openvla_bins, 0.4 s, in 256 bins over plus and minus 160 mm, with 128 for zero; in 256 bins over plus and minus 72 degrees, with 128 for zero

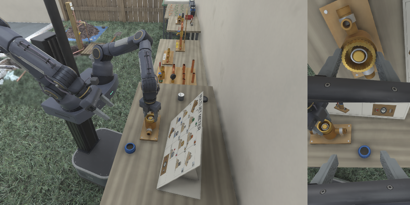R -205 37 810, 63 60 49, -4 65 -75, 74. L -18 84 1025, 2 75 66, 84 34 -42, 58. Base. Camera 1673, -1 -76 -66

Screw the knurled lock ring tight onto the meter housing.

128 128 128 128 128 128 173 129 128 128 129 194 185 107 128 128 128
